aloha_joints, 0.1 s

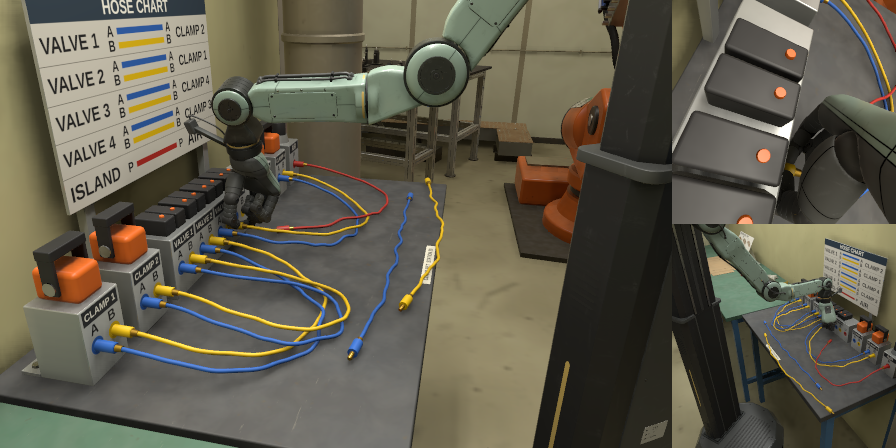R joints -61 28 59 -12 -90 113, 382 500 41, -23 35 -91, 58 -70 -42, 0, tips 21 43 128, 24 69 130, 8 54 75, -14 52 68. Torso joints 830. Base. Camera -587 653 462, 86 -32 -39, -35 -94 0
[-1.073, 0.487, 1.035, -0.217, -1.564, 1.978, 0.00, 0.021, 0.043, 0.128, 0.024, 0.069, 0.130, 0.008, 0.054, 0.075, -0.014, 0.052, 0.068, 0.830, 0.000, 0.000, 0.000]

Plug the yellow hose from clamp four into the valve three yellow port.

[-1.070, 0.538, 0.954, -0.212, -1.539, 1.998, 0.00, 0.027, 0.064, 0.116, 0.029, 0.048, 0.116, 0.008, 0.054, 0.076, -0.014, 0.052, 0.068, 0.830, 0.000, 0.000, 0.000]
